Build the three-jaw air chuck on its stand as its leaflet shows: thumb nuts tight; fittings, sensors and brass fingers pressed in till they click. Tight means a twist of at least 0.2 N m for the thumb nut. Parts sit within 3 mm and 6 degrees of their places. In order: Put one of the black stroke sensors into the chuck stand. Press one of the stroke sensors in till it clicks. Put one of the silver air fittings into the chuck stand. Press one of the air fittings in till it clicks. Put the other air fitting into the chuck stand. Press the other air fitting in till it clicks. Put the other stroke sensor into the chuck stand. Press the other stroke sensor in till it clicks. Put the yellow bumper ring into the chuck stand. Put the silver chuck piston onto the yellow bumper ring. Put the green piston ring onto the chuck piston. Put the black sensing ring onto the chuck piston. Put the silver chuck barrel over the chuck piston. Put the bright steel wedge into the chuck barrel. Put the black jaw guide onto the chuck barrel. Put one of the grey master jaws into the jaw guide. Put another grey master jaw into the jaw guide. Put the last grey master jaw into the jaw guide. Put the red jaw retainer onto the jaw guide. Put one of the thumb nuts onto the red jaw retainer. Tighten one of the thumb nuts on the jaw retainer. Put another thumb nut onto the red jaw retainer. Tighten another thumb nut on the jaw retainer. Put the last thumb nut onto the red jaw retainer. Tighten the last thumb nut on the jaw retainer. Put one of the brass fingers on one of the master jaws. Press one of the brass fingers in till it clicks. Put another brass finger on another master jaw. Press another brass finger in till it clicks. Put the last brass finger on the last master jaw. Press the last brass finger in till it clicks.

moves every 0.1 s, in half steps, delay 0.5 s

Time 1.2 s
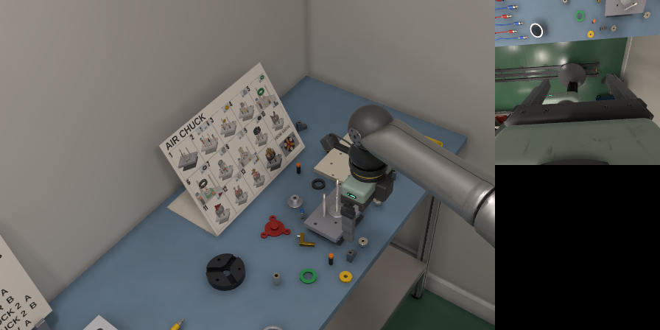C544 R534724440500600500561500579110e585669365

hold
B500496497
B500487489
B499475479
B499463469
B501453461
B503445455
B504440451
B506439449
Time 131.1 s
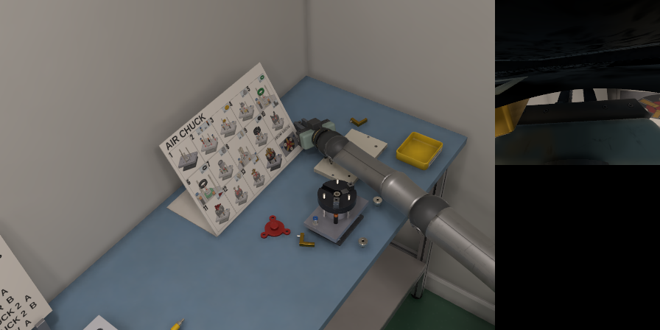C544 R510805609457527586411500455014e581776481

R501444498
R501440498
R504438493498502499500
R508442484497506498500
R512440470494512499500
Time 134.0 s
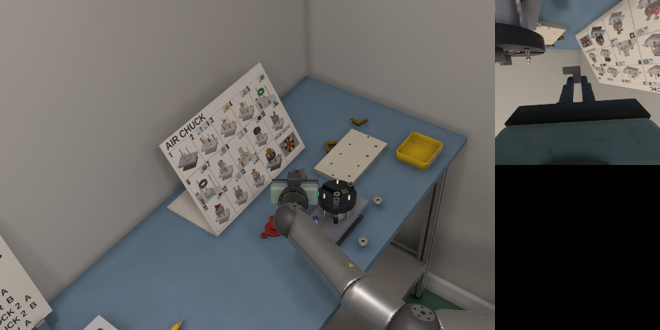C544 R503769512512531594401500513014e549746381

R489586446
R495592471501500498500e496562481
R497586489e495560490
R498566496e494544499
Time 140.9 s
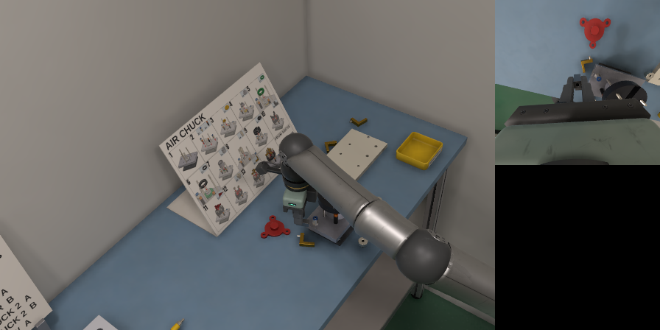C544 R506779494500600500534500594014e558726420

R527520540500518500500
R515532521500510500500
R506530509
R499518502
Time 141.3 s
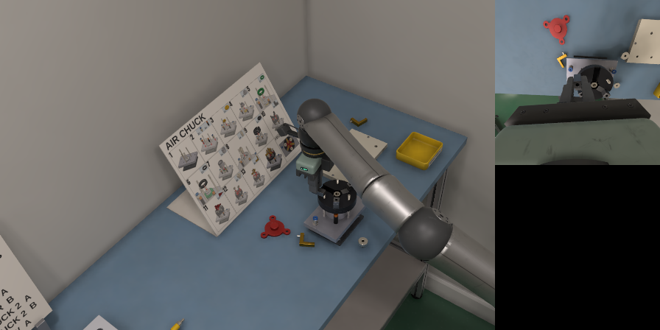C544 R518770511500600500556500583014e562726433

R500506500
hold
hold
R500506500500498500500
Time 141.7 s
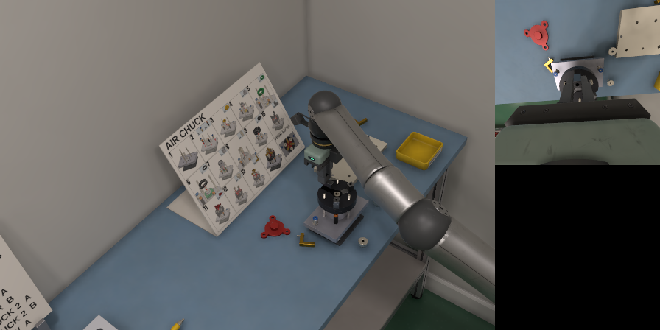C544 R522776517500600500564500577014e562728436

R501514498499494502500
R501518498
R500516500
R500514500
R500510500
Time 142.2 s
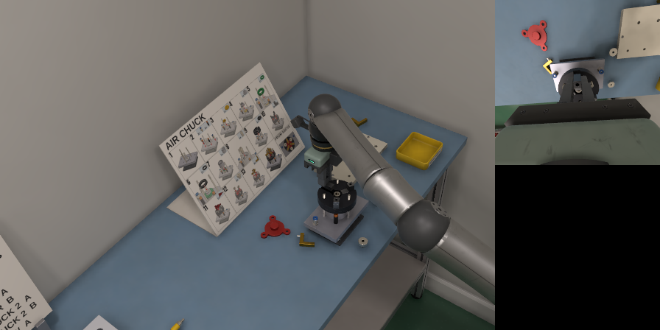C544 R522777517500600500563500577014e562728436

R500506500
hold
hold
R500500500500500500510
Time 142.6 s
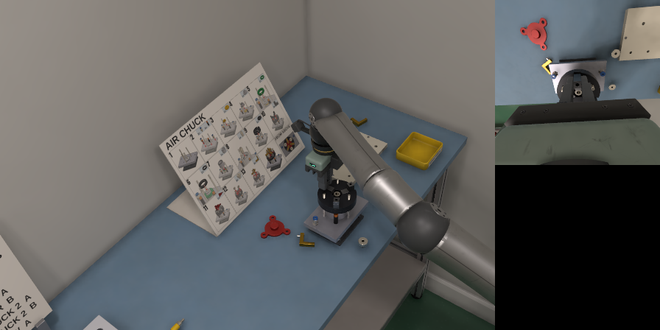C544 R522781516499600499561501579014e561729435

R500500500500500500508
hold
hold
R500496500
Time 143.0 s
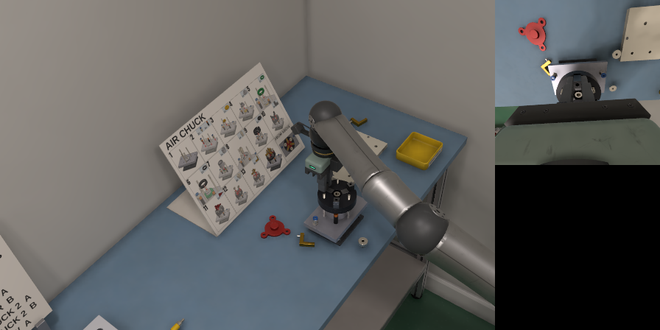C544 R522782516499600499561501579014e561729435

R500478500
R498460499e504496505
R489454498502500501500
R476466497503500502516
R453496492504500505500
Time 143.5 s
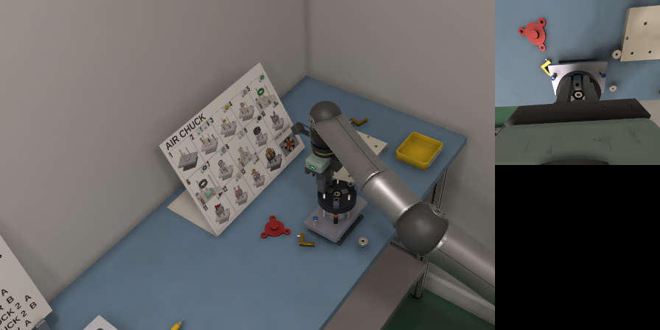C544 R522782516499600499561501579022e561729435

R430530487505500508500
R415550485506502509500
R411556484508502510500
R409558483510500511500
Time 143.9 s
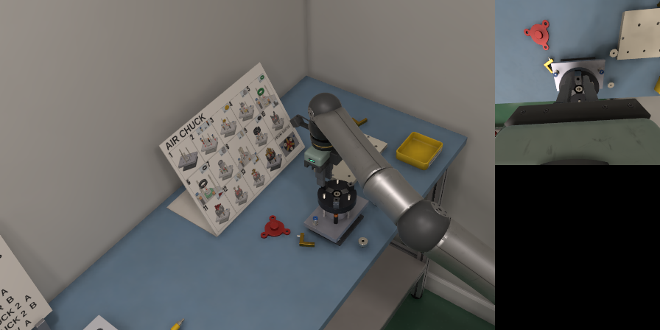C544 R520774516499600500561500579022e562728437

R413558484508500510500e475548494
R433564487506500509500e474546493
R457570494
R479558496502500504500
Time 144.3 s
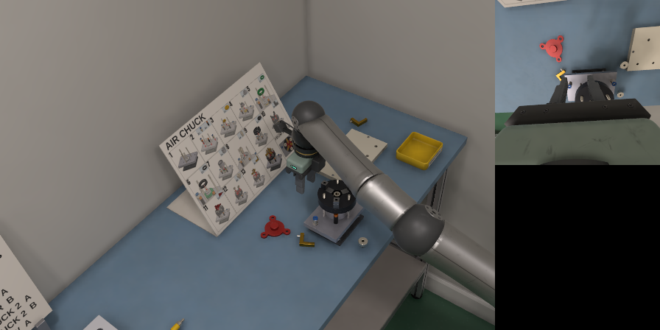C544 R504781513493600505562501578038e558735436

R494542501
R500518500
hold
hold
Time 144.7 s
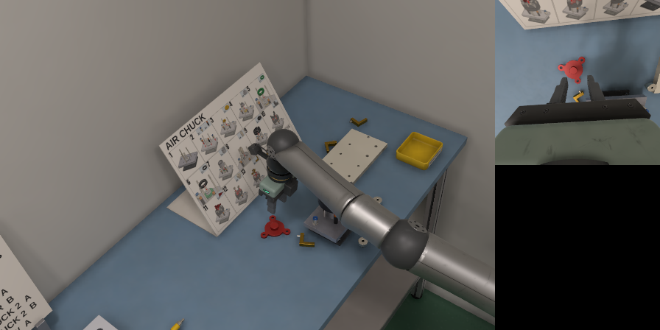C544 R487795510487599510562500578038e553744435

hold
R502502501e505490503
Re513478510
Re517474515
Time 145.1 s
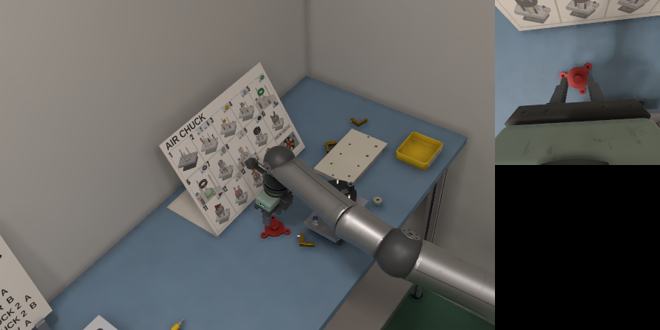C544 R486802510486598511562500578038e552746434

Re517476518
Re517478518
Re519478519
Re520480522
Re520484522
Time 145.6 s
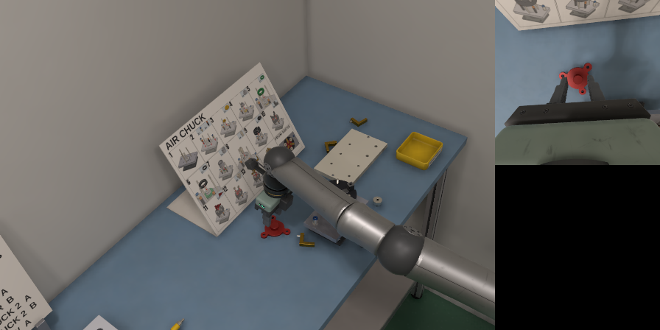C544 R486802510486598511562500578038e554742436

Re518486521
Re518486523
Re518490523
hold
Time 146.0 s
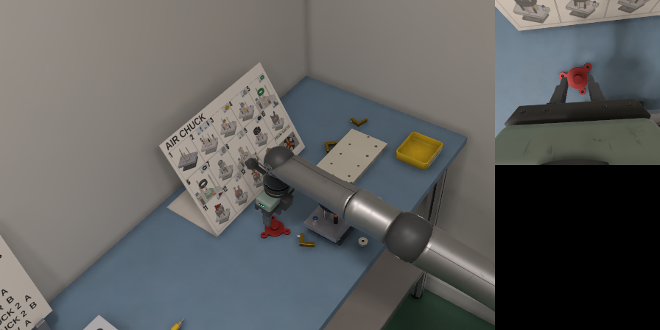C544 R486802510486598511562500578038e558737440

R498498499
hold
hold
R501516498
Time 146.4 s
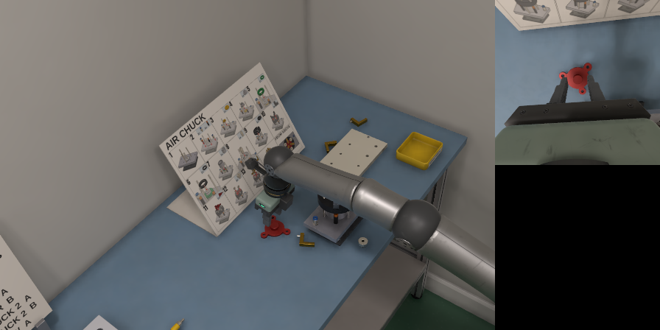C544 R486802510486598511562500578038e562735445

R501530498
R500534500
R500530500
R500520500
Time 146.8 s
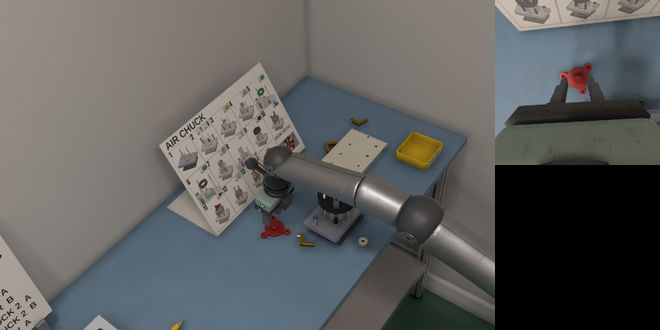C544 R486802510486598511562500578038e562735445

R500510500
R500504500
hold
R500500500500500500472
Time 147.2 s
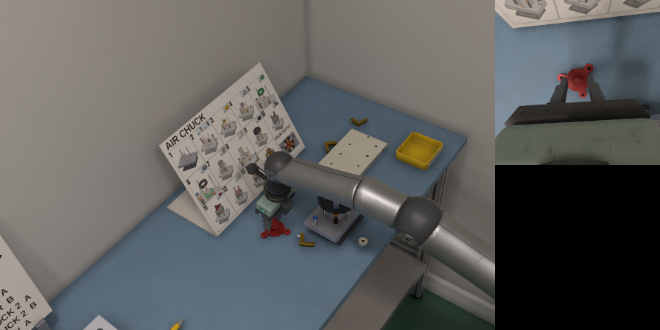C544 R486808510486598511562500578038e562736445

hold
hold
hold
R500496500
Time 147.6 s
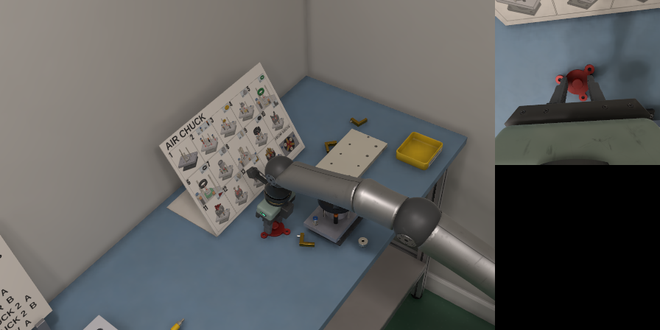C544 R486810510486598511562500578038e562736446

R500480500
R500458500
R503430499
R504408500500502500500
R516400501500504500500
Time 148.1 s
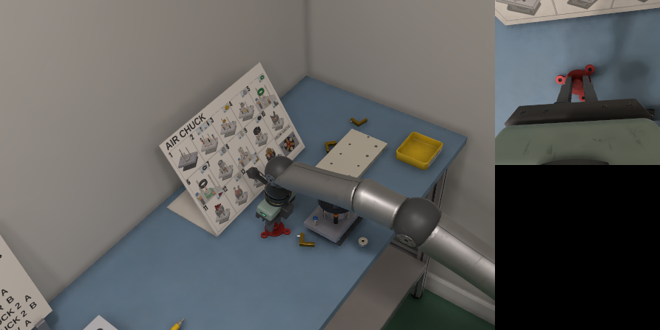C544 R486810510486598511562500578020e562736446

R529404502500506500500
R550414503498508499500
R569430503498512499500
R585448503500516500500
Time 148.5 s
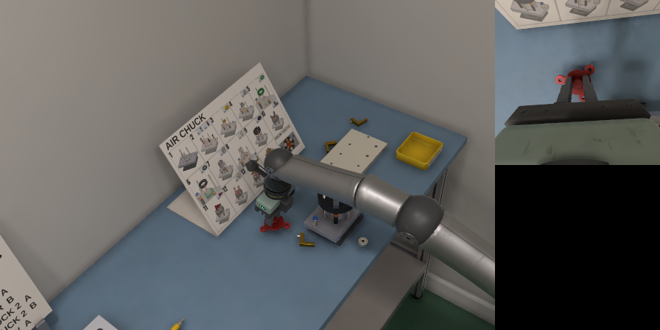C544 R486798510486598511562500578020e564733445

R595462503501518498500
R598472505499518497500
R596480505498518499500
R585492503500516500500
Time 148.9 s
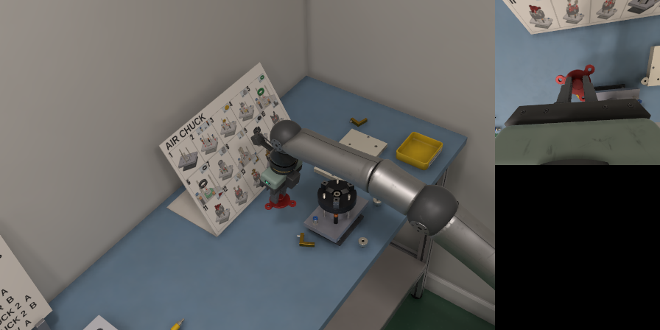C544 R495778510487599511567501575020e571720442

R564506502500512500500
R537520502
R515526502501502498500
R503516499
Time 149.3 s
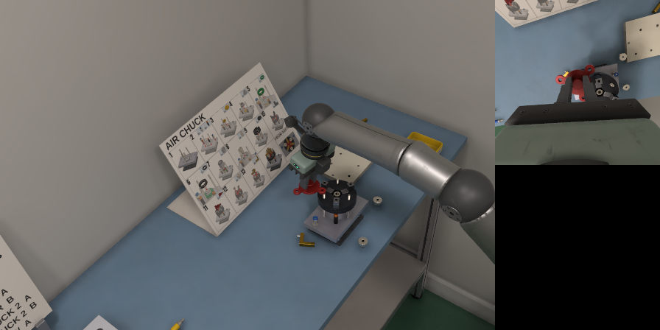C544 R516770511489599513576500565020e584705436

hold
hold
R501506498499500502500
R501512498
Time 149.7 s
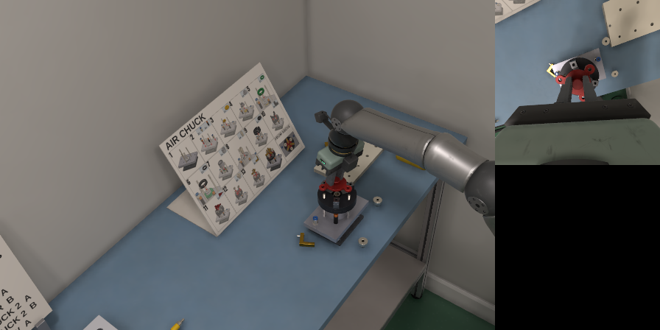C544 R528773512489599514581501559020e589701433

R500514500
R497514501
R498518499
R500520500
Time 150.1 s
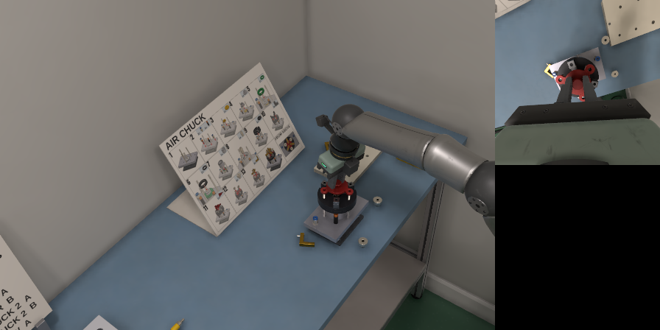C544 R528774512490598514581500559020e589701433

R500514500
R500508500
hold
hold
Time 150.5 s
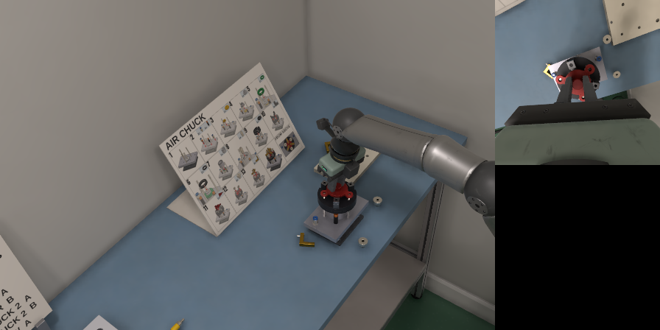C544 R528778512489598514581501559020e589702434

R500502500500500500510
R500502500500500500509
hold
hold
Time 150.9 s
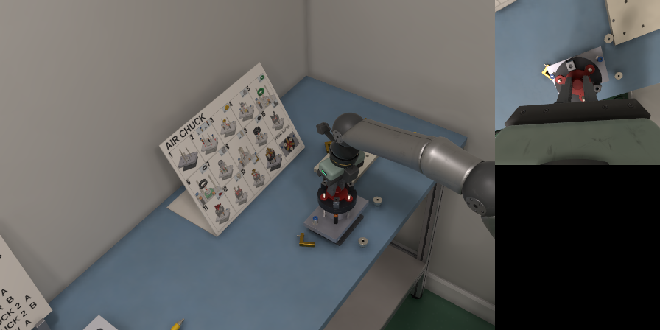C544 R528780511489598514581501559020e588702434

R500498500
R502484501
R503464502
R511442505498494499500
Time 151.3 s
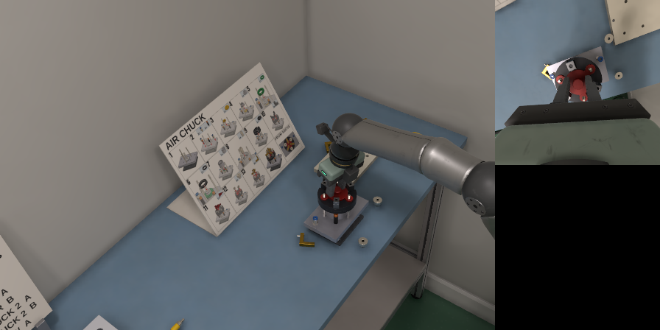C544 R528780511489598514581500559029e588702434

R522434509498486496500
R541454518497476493500
R555482525495468490512
R565516531493462489500
R570542532492458490500e512504526
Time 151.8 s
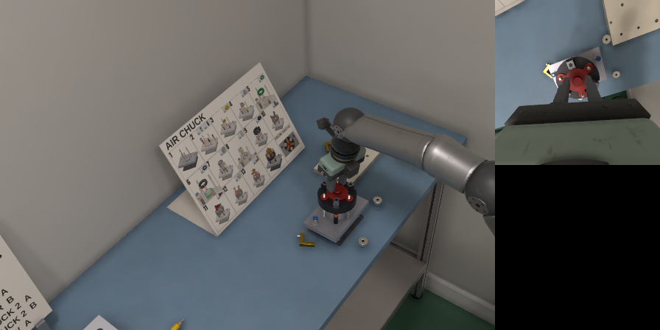C544 R529773512489599513580500560029e590701434

R566558530494460491500
R561568526494464491500
R552578523494470494500
R541582518496476495500
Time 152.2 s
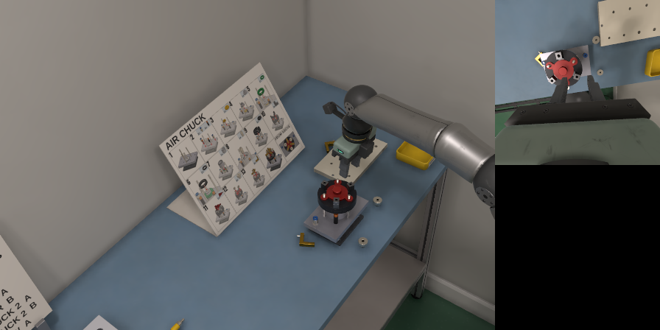C544 R541768517494600508563498577041e595700438

R527582510498484496500
R515574507498490499500
R508554503
R502534501
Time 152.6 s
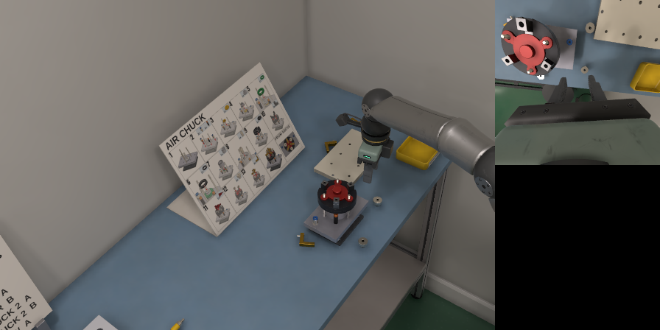C544 R554783523498600501539500592041e596702445

R500516500
hold
hold
R500500500
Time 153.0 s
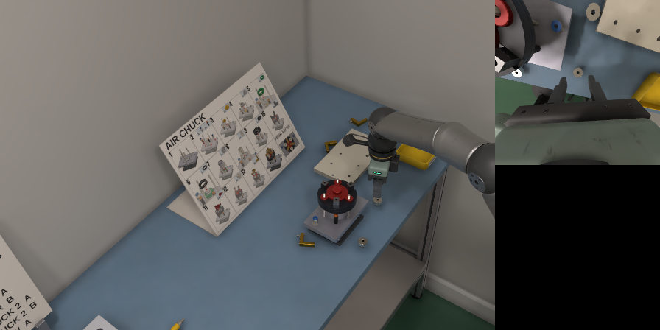C544 R558799525500600499531501595041e595706450

R500502500
R500514500
R500528500501498498500
R500534500
R500532500
R500522500
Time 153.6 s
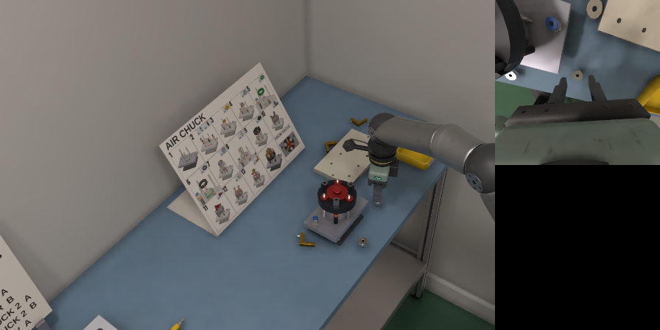C544 R558801525500600500531500595041e595706450

R500512500500500500472
hold
hold
hold
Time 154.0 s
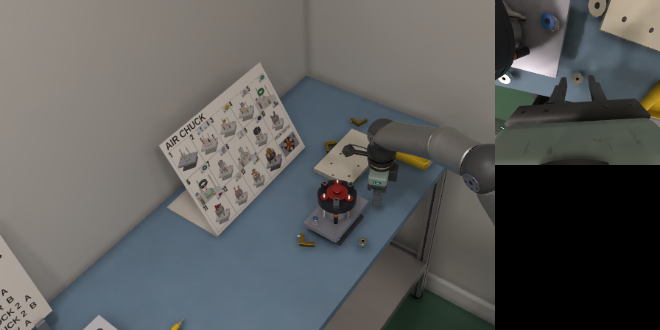C544 R558807525500600500530500595041e593708452

R500496500
R500480500
R500458500
R500430500
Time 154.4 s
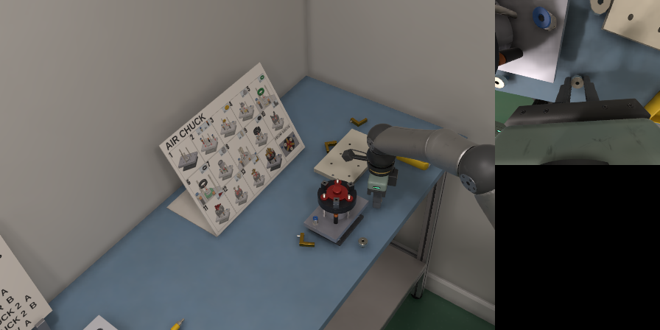C544 R558809525500600500530500595023e593709452

R497408498500496500500e513478475
R491400492500480500500e513478475
R483406485498466499500
R478426479498454499500
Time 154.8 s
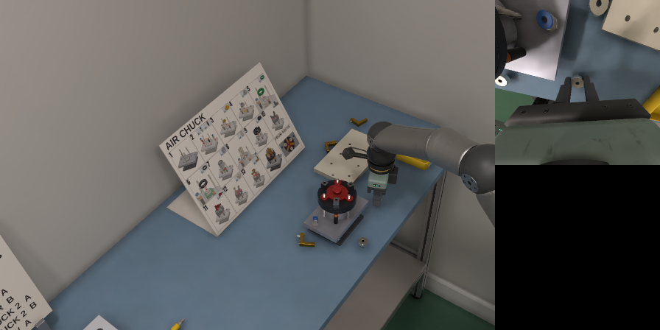C544 R558805525500600500530500595023e594707451

R473446476500444500500
R471462475500440500500
R471474475499440502500
R471484475499442502500
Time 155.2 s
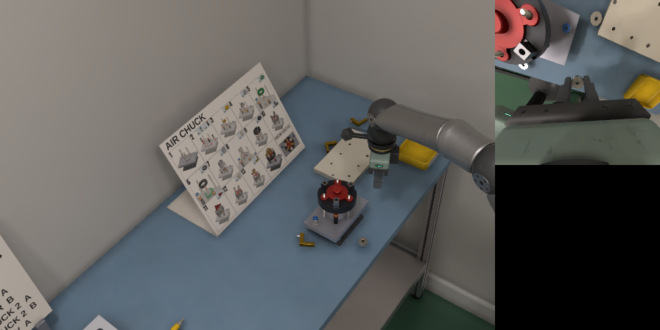C544 R557784523500600500516500599023e597702446

R473488476500442500500
R471492475500440500500
R471494475500440500500
R471492475500442500500
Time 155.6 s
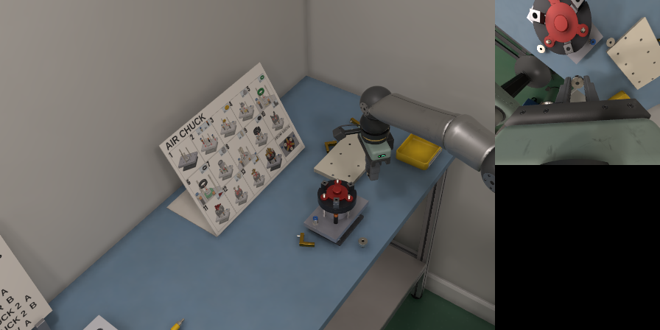C544 R550774517500600500471500596023e599700443

R471492475500442500500
R472496473500440500500
R474498474500442500500
R480508483499458502500
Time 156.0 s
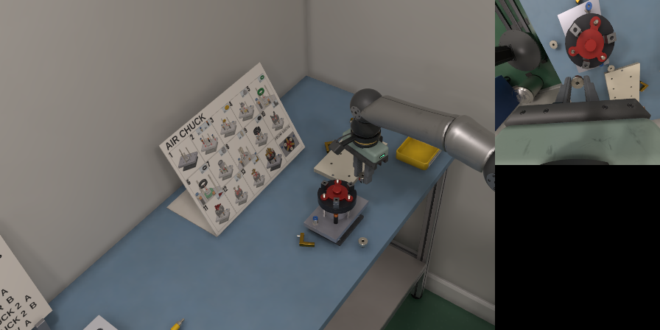C544 R544772512500600500431500573023e600699442

R487516490499476502500
R496512495500490500500
hold
R500500500
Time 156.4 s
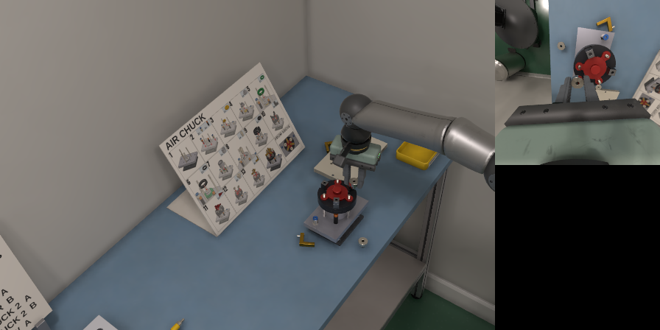C544 R537771506500600500406500535023e600699442

hold
hold
R499506502
R499512502
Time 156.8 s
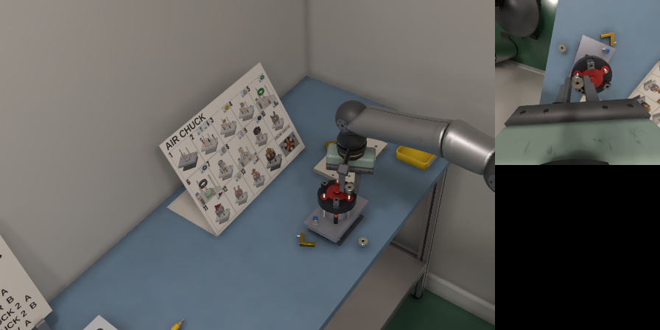C544 R536773505500600500403500524023e599699442

R500514500
R501512498
R500510500
R499508502
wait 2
